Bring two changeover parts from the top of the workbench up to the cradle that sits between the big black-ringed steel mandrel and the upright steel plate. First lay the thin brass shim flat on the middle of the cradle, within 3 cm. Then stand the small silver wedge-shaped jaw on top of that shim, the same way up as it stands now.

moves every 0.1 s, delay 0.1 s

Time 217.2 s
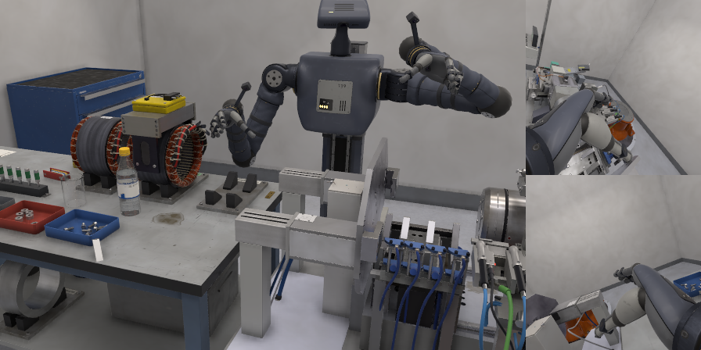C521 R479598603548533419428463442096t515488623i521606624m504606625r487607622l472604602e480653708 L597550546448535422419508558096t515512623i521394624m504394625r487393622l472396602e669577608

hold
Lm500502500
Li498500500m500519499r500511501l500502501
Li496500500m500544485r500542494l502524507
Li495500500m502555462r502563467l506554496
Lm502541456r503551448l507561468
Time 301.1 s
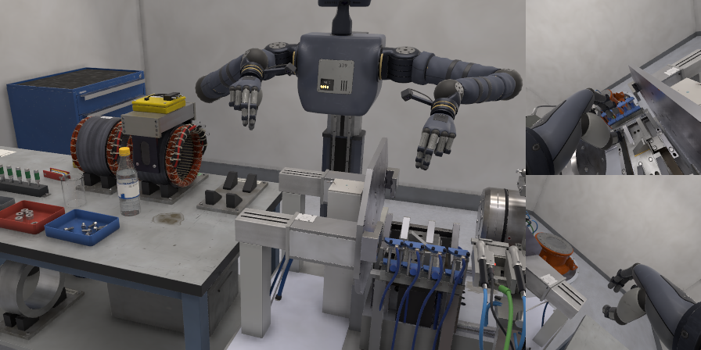C521 R490578552494589456488455412033t515523624i524570626m506571626r490541566l479539559e454577657 L597600535477594474533532589031t515476624i524431625m506430625r490460566l479460560e680567618

hold
hold
hold
hold
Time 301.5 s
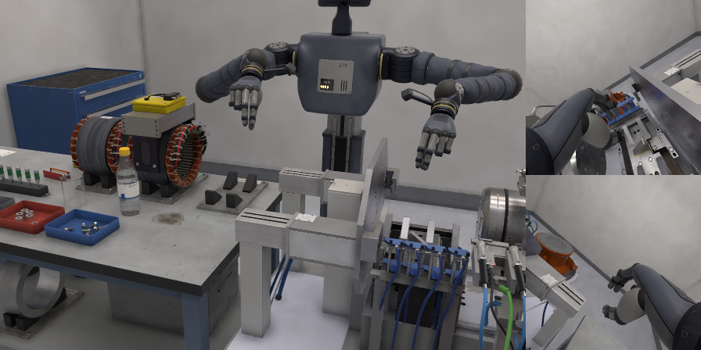C521 R490578552494589456488455412033t515523624i524570626m506571626r490541566l479539559e454577657 L597600535477594474533532589031t515476624i524431625m506430625r490460566l479460560e680567618

hold
hold
hold
hold
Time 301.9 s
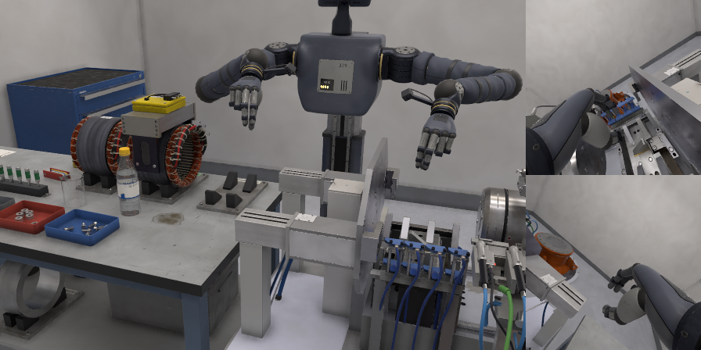C521 R490578552494589456488455412033t515523624i524570626m506571626r490541566l479539559e454577657 L597600535477594474533532589031t515476624i524431625m506430625r490460566l479460560e680567618

done
